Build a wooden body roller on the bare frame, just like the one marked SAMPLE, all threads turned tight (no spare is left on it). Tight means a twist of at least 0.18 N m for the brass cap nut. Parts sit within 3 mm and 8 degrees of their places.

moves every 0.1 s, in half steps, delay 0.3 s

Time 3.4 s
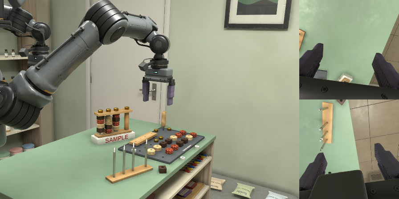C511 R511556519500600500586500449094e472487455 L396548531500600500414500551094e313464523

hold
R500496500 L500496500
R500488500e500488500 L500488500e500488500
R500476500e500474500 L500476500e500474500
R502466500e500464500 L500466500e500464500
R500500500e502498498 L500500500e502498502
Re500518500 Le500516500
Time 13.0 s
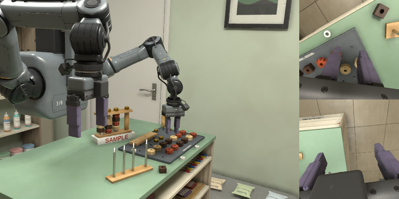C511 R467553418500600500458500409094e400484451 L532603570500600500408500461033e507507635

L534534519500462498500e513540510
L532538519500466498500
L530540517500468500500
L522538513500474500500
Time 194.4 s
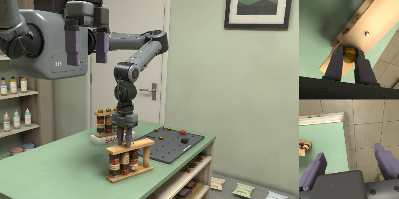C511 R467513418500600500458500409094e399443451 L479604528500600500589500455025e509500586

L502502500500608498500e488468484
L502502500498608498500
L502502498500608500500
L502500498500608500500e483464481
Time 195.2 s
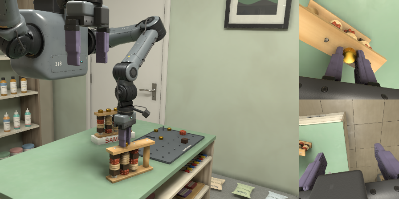C511 R467513418500600500458500409094e399443451 L480604528500600500447500415025e504486579

L500500498500608500500e491490491
L498500498500608500500e498500498
L498500498498608500500e500502500
L498500498498608500500e500500500
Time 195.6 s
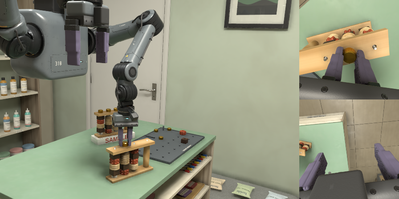C511 R467513418500600500458500409094e399443451 L480604528499600500401499483025e501480576

L500500498500608500500e500500500
L500500498500610500500e498500498
L498500498500608500500e504504503
L498500498500608500500
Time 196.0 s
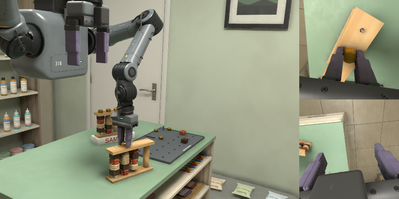C511 R467513418500600500458500409094e399443451 L480604528500600500421500562025e500479575

L498500498500608502500
L500500498500600502500
L500500500500562500500
L500500500500522500500
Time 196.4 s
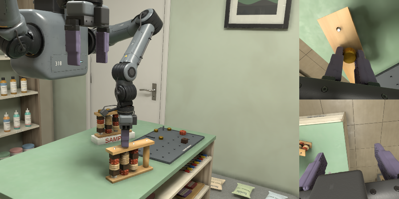C511 R467513418500600500458500409094e399443451 L480604528500600500493500600025e500479575

hold
hold
L500500500500500500510
L500500500500500500508
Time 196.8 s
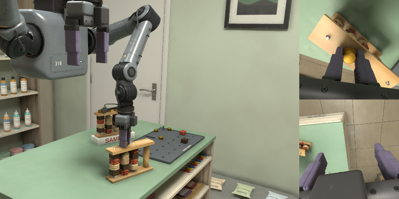C511 R467513418500600500458500409094e399443451 L480604528500600500531500595025e497476573

hold
hold
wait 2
L500500500500492500500
L500500500500456500500
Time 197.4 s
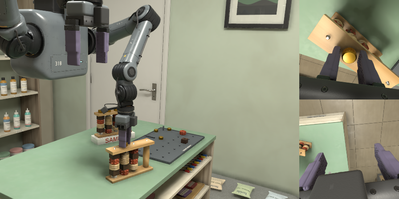C511 R467513418500600500458500409094e399443451 L480604528500600500531500595035e497476573

L500500500500418500500
L500500500500402500500
L500500500500398500500
L500500500500398500500
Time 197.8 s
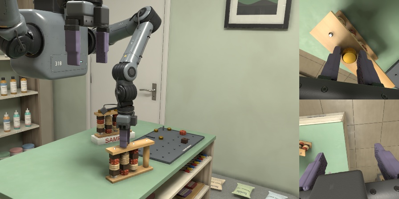C511 R467513418500600500458500409094e399443451 L480604528500600500508500600033e498477574

L500500500500400500500
L500500500502398500500e512526512
L500500500502398500500
L500500500500398498500
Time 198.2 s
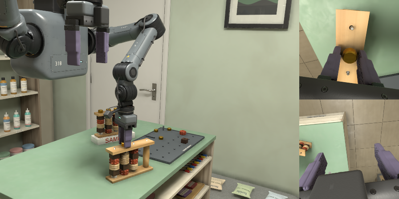C511 R467513418500600500458500409094e399443451 L480604528500600500435500576033e503483578

L500500500500398498500
L500500500500398500500
L500500498500398500500e508526511
L500500500500400500500
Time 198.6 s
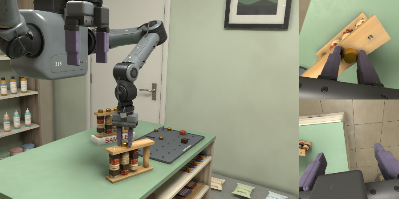C511 R467513418500600500458500409094e399443451 L480604528500600500400500508033e506490581

L498500500500400500500
L500502500500398500500
L500502500500398498500
L500500500500398498500e503524507
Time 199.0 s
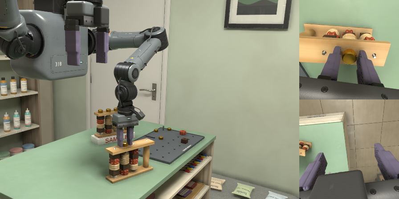C511 R467513418500600500458500409094e400444451 L480604528500600500418500443033e508496585

L500500500500398500500
L500500500500400500500
L500500500500398500500e500498500
L500500500500398500500
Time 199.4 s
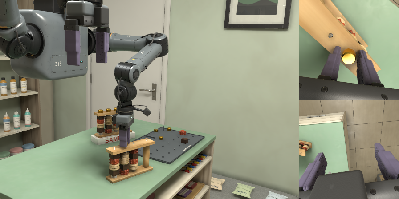C511 R467513418500600500458500409094e399443451 L480604528500600500482500402033e510503587

L500500500500400500500e500506500
L498502502500398500500e500496500
L500498500500398500500
L500498500500398500500e500494500
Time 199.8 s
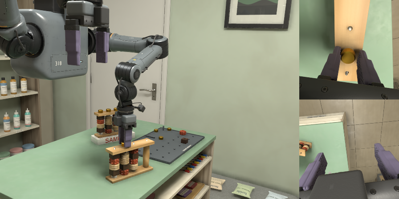C511 R467513418500600500458500409094e399443451 L480604528500600500565500424033e510505588

L500502500500398500500e499494496
L500500498500398500500e500504500
L500500500500406502500e500498498
L502500502500442500500
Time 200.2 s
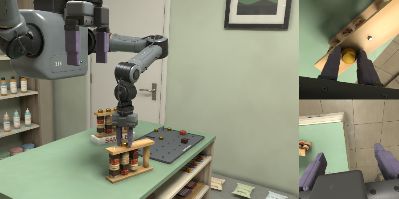C511 R467513418500600500458500409094e399443451 L480604528501600500600499492033e510505588

hold
L498502500
L500500500500500500467
hold
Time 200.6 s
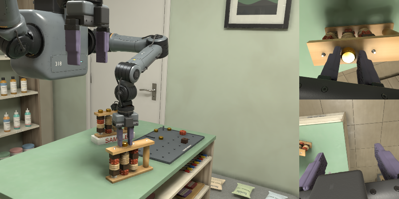C511 R467512418500600500458500409094e399443451 L480604528501600500589500546033e510505588

hold
hold
L500500500
hold
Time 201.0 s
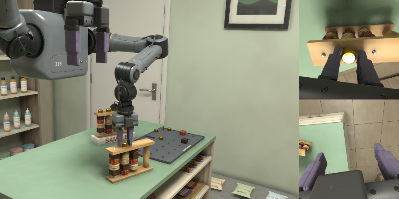C511 R467513418500600500458500409094e399443451 L480604528500600500589500546026e510505588

L500500500500504500500
L500500500500516500500
L500500500500536500500
L500502500500568500500e497478492
L500502500500594500500
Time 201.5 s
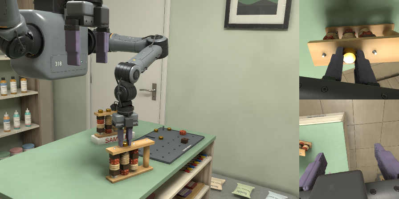C511 R467513418500600500458500409094e399443451 L480604528500600500590500545025e510505588

L500502500500606500500
L500500500500608500500e492472487
L502500500500608500500
L502500500500608500500e490466486
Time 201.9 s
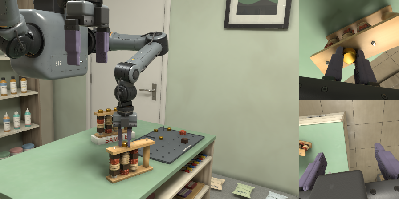C511 R467512418500600500458500409094e399443451 L480604528500600500600500498025e509501586

L502500500500608500500
L502500500500608498500
L502500500500610498500e487466482
L502500500500610500500
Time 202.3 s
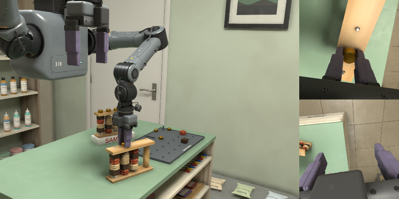C511 R467513418500600500458500409094e400444451 L480604528499600500565500424025e508494584

L502500500500608500500e483466481
L502500500498608500500
L502500500498608500500
L502500498500608498500e479470479
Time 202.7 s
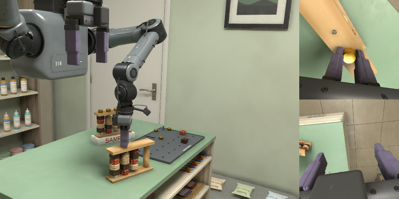C511 R467512418500600500458500409094e399443451 L479604528500600500497500400025e505488580

L502500498500608498500e486482486
L500500500500608500500e495492495
L500500500500608500500e498498498
L500500500500608500500e502504500
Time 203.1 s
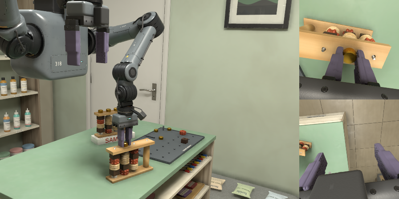C511 R467513418500600500458500409094e399443451 L480604528499600500424500435025e501481576

L500500498500608500500e498500498
L500500498500608500500e500500500
L498500498500610500500e498500498
L498500498500610500500e500498500
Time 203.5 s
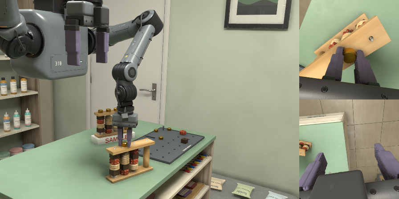C511 R467513418500600500458500409094e399443451 L480604528500600500402500522025e501480576

L498500498500608502500e500500500
L498500500500608502500e498494500
L498500500500608500500
L498500500500602500500
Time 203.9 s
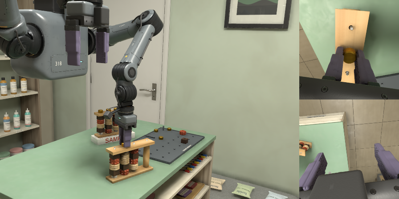C511 R467513418500600500458500409094e399443451 L480604528500600500451500587025e500480575

L500500500500562500500
L500500500502520500500
hold
L500500500500500500500
